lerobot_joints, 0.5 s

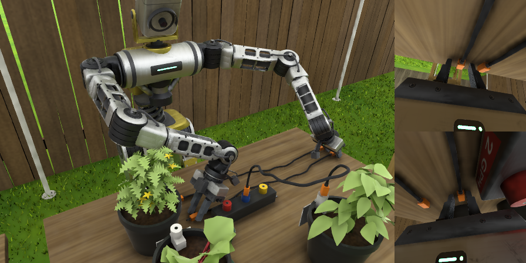R joints 81 4 -112 77 74 -97 -20, 446 -89 17, 7 -53 -84, 99 11 1, 28. L joints 81 60 -115 76 54 -75 -57, 452 553 16, 0 64 -76, -100 0 0, 40. Torso joints 428. Base. Camera 982 -401 668, -74 44 -51, 52 86 -1
{"right_j1.pos": 81.3, "right_j2.pos": 4.4, "right_j3.pos": -111.8, "right_j4.pos": 76.6, "right_j5.pos": 74.3, "right_j6.pos": -96.6, "right_j7.pos": -19.6, "right_grip.pos": 25, "left_j1.pos": 81.4, "left_j2.pos": 59.5, "left_j3.pos": -115.0, "left_j4.pos": 76.3, "left_j5.pos": 53.9, "left_j6.pos": -75.2, "left_j7.pos": -56.7, "left_grip.pos": 36, "t1.pos": 428.1, "forward.pos": 0.0, "left.pos": 0.0, "turn_left.pos": 0.0}

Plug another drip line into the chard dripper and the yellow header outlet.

{"right_j1.pos": 81.1, "right_j2.pos": 3.8, "right_j3.pos": -112.0, "right_j4.pos": 75.6, "right_j5.pos": 74.7, "right_j6.pos": -97.1, "right_j7.pos": -20.3, "right_grip.pos": 0, "left_j1.pos": 81.3, "left_j2.pos": 59.3, "left_j3.pos": -115.0, "left_j4.pos": 76.0, "left_j5.pos": 54.0, "left_j6.pos": -75.1, "left_j7.pos": -56.7, "left_grip.pos": 0, "t1.pos": 427.6, "forward.pos": 0.1, "left.pos": 0.0, "turn_left.pos": 0.0}
